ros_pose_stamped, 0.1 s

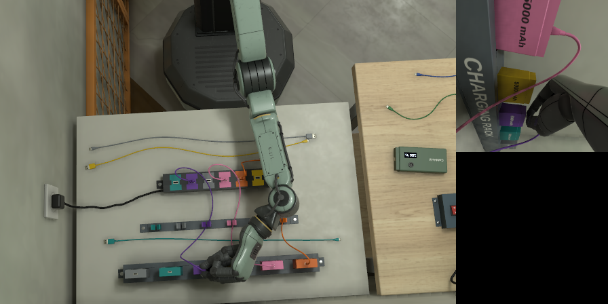R 902 -107 962, 14 -92 -36, 95 2 32, 0, tips 16 49 147, 22 66 149, 8 54 77, -13 48 73. Base. Camera 865 -55 2269, -20 1 -98, 5 100 0
pose: {position: {x: 0.9019, y: -0.1066, z: 0.9615}, orientation: {x: 0.636, y: 0.523, z: -0.289, w: 0.488}}
gripper: {position: 0.0000}
thumb: {thumb_x: 0.0162, thumb_y: 0.0487, thumb_z: 0.1472}
index: {index_x: 0.0220, index_y: 0.0659, index_z: 0.1494}
middle: {middle_x: 0.0083, middle_y: 0.0535, middle_z: 0.0766}
ring: {ring_x: -0.0131, ring_y: 0.0482, ring_z: 0.0728}
base: {forward: 0.0000, left: 0.0000, turn_left: 0.000}

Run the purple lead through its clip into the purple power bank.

pose: {position: {x: 0.9012, y: -0.1065, z: 0.9564}, orientation: {x: 0.643, y: 0.516, z: -0.276, w: 0.495}}
gripper: {position: 0.0001}
thumb: {thumb_x: 0.0219, thumb_y: 0.0661, thumb_z: 0.1407}
index: {index_x: 0.0258, index_y: 0.0470, index_z: 0.1417}
middle: {middle_x: 0.0083, middle_y: 0.0536, middle_z: 0.0761}
ring: {ring_x: -0.0131, ring_y: 0.0492, ring_z: 0.0698}
base: {forward: 0.0002, left: 0.0000, turn_left: 0.000}
